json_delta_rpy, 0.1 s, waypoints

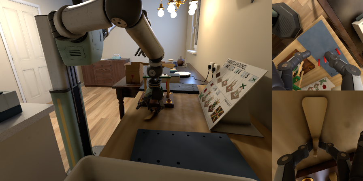R 452 -181 19, -1 15 -99, -87 48 8, 8, tips 0 -18 144, 23 93 137, 0 8 146, -23 93 137. L 446 341 282, 1 0 -100, 83 56 1, 30, tips 0 25 145, 23 -102 129, 0 -23 147, -23 -101 130. Base. Camera 389 -868 371, -4 95 -32, 100 3 -5

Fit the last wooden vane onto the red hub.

{"right": {"position": {"x": -3.6, "y": 0.0, "z": 0.3}, "rotation": {"roll": 0.3, "pitch": 0.9, "yaw": 0.1}, "grip": 0.00, "thumb": {"thumb_x": 0.0, "thumb_y": 6.2, "thumb_z": -1.4}, "index": {"index_x": 0.0, "index_y": -1.3, "index_z": 1.2}, "middle": {"middle_x": 0.0, "middle_y": -6.1, "middle_z": -2.7}, "ring": {"ring_x": 0.0, "ring_y": -3.5, "ring_z": 2.0}}, "left": {"position": {"x": 0.5, "y": -0.1, "z": -0.1}, "grip": 0.25, "thumb": {"thumb_x": 0.0, "thumb_y": -0.5, "thumb_z": -0.4}, "index": {"index_x": 0.0, "index_y": -0.7, "index_z": -0.9}, "middle": {"middle_x": 0.0, "middle_y": 0.4, "middle_z": 0.1}, "ring": {"ring_x": 0.0, "ring_y": -1.0, "ring_z": -1.5}}, "base": {"forward": 0.2, "left": 0.0, "turn_left": 0.1}}
